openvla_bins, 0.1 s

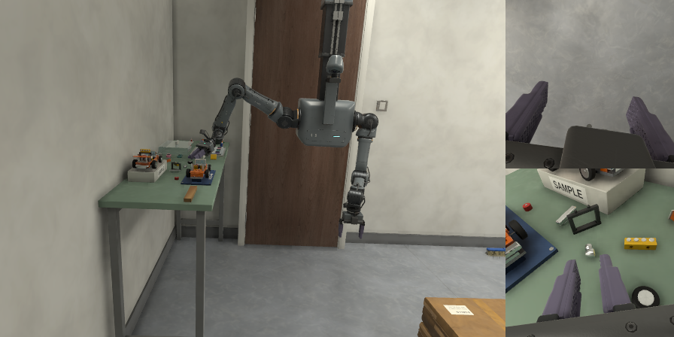R -330 -64 1905, -57 59 -57, -79 -18 59, 25. L 506 345 1751, -5 97 25, -100 -5 2, 94. Base. Camera 1325, 5 -97 -25

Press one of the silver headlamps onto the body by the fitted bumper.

128 129 128 129 127 128 67 128 128 128 128 128 128 255 128 128 128
